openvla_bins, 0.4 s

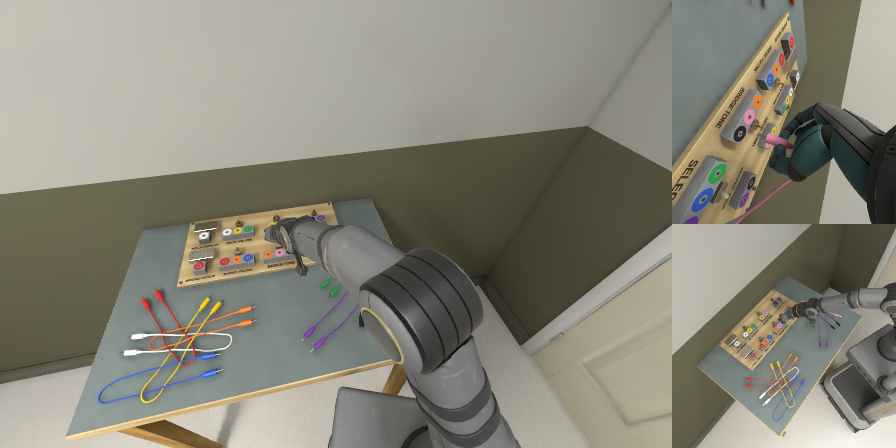R -130 32 733, 23 6 97, -97 -11 23, 1, tips 15 29 90, 16 48 92, 5 38 52. Base. Camera 654, 0 -70 -71

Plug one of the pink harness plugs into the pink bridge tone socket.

112 140 149 145 128 133 0 128 128 128 128 128 128 128 128 128 128 128 128
